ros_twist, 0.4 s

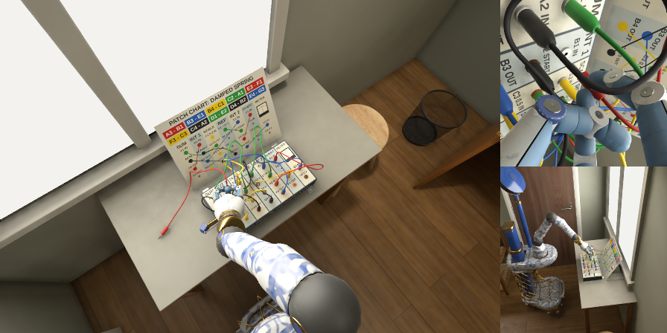R 590 -95 99, 63 -33 -70, 62 -31 72, 18, tips 0 28 102, 10 7 147, -8 7 146. Base. Camera 332 14 995, 30 -22 -93, -58 -82 1

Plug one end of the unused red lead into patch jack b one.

twist: {linear: {x: 0.002, y: 0.002, z: -0.005}, angular: {x: 0.00, y: 0.00, z: 0.00}}
gripper: {position: 0.022}
thumb: {thumb_x: 0.000, thumb_y: 0.000, thumb_z: 0.000}
index: {index_x: 0.000, index_y: 0.000, index_z: 0.000}
middle: {middle_x: 0.000, middle_y: 0.000, middle_z: 0.000}
cmd_vel: {linear: {x: 0.000, y: 0.000}, angular: {z: 0.000}}
